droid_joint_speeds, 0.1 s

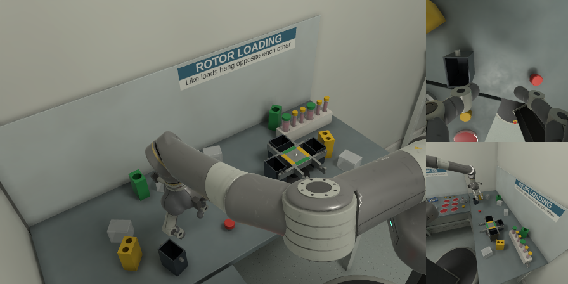R joints -48 79 -73 93 49 86 57, 635 8 141, -6 -9 -99, -53 -84 10, 55, tips 0 -40 176, 30 123 159, 0 38 178, -30 125 157. Torso joints 858. Base. Camera 412 621 980, 17 -74 -65, -98 -17 -6

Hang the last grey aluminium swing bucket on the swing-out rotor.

[0.08, 0.13, -0.02, -0.62, -0.11, 0.21, 0.41, 0.64, 0.000, 0.000, 0.000, 0.000, 0.000, 0.000, 0.000, 0.000, 0.000, 0.000, 0.000, 0.000, 0.000, 0.000, 0.000, 0.00]
